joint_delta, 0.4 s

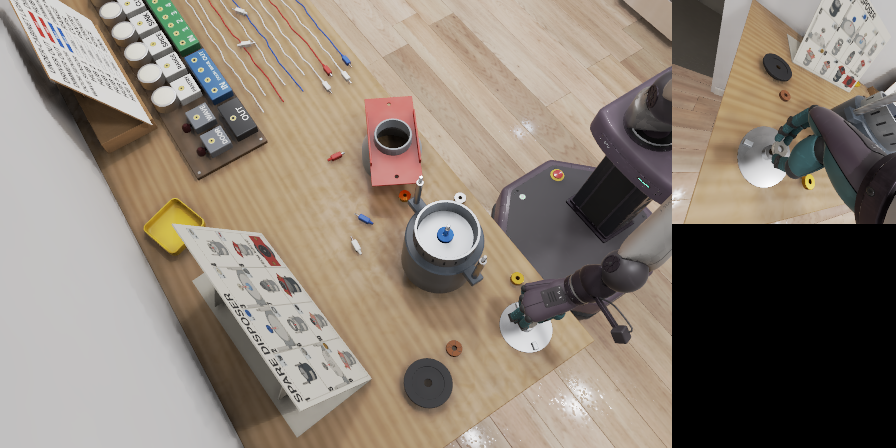R joints -53 39 -32 98 -23 26 72, 570 199 54, 0 0 -100, 93 -38 0, 19, tips 15 28 124, 24 60 126, 7 63 125, -9 41 58, -21 40 53. Torso joints 595. Base. Camera 1023 260 1207, -18 -37 -91, -85 53 -5

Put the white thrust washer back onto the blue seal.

R569380541485507567353485t502515495i499493497m500493497r499503498l500501498 B500500500
